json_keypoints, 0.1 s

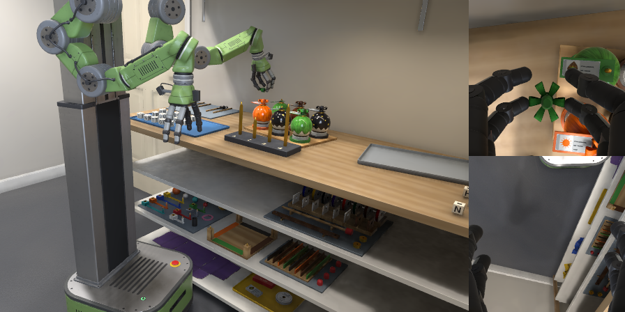R 350 -169 151, 0 0 -100, 0 100 0, 126, tips 18 -74 147, 18 74 147, -18 74 147, -18 -74 147. L 364 633 185, 17 34 -93, 89 -45 0, 33, tips 18 25 146, 18 -23 145, -18 -27 146, -18 28 146. Base. Camera 897 -1182 478, -33 89 -33, 93 36 4
{"right": {"points": [350.1, -168.6, 270.6, 349.8, -241.7, 150.7, 349.8, -95.6, 150.6], "thumb": [18.4, -73.8, 146.7], "index": [18.4, 73.7, 146.7], "middle": [-18.4, 73.7, 146.7], "ring": [-18.4, -73.7, 146.7]}, "left": {"points": [343.9, 592.3, 295.9, 387.9, 620.9, 184.8, 340.7, 644.6, 184.8], "thumb": [18.2, 25.5, 145.6], "index": [18.4, -23.3, 145.2], "middle": [-18.4, -27.0, 146.1], "ring": [-18.4, 27.7, 146.2]}, "base": [0.0, 0.0, 0.000]}

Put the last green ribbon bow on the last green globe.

{"right": {"points": [349.9, -168.5, 270.8, 349.8, -241.6, 150.8, 349.8, -95.5, 150.7]}, "left": {"points": [360.0, 583.9, 298.4, 405.6, 611.4, 187.7, 360.0, 637.4, 187.8], "thumb": [18.2, 25.2, 146.1], "index": [18.4, -23.1, 145.1], "middle": [-18.4, -23.6, 145.4], "ring": [-18.4, 25.0, 145.9]}, "base": [-0.2, 0.0, 0.000]}
